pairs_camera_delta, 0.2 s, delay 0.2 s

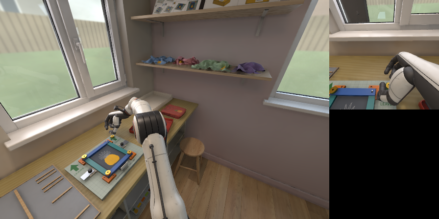R -392 156 884, -40 92 4, -71 -33 62, 18, tips 24 39 155, 24 95 156, 9 62 106, -14 57 94, -30 56 85. Base. Camera 1452, 0 -87 -49

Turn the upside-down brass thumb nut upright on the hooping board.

position x=+6 y=+8 z=+23 rotation rx=-2.7 ry=-0.7 rz=+2.7 grip=+1 thumb thumb_x=+0 thumb_y=+0 thumb_z=+0 index index_x=+0 index_y=+0 index_z=+0 middle middle_x=-1 middle_y=+0 middle_z=+0 ring ring_x=+0 ring_y=+0 ring_z=+0 little little_x=+0 little_y=+0 little_z=+0 | base forward=+0 left=+0 turn_left=+0.0
